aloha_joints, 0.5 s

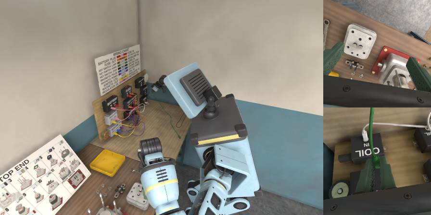R joints 132 76 -103 74 92 -57 3, 596 -616 160, 59 -3 -81, 8 100 1, 11. L joints 128 75 -72 130 112 -110 60, 340 335 229, 0 0 -100, -1 100 0, 110. Torso joints 412. Base. Camera 229 747 870, 15 -84 -52, -98 -20 4
[2.241, 1.309, -1.261, 2.269, 1.961, -1.923, 1.046, 1.00, 2.296, 1.330, -1.796, 1.300, 1.607, -0.992, 0.049, 0.10, 0.412, 0.000, 0.000, 0.000]

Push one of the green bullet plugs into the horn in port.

[2.240, 1.309, -1.262, 2.268, 1.960, -1.922, 1.046, 1.00, 2.282, 1.278, -1.786, 1.187, 1.587, -0.995, 0.089, 0.00, 0.412, 0.000, 0.000, 0.000]
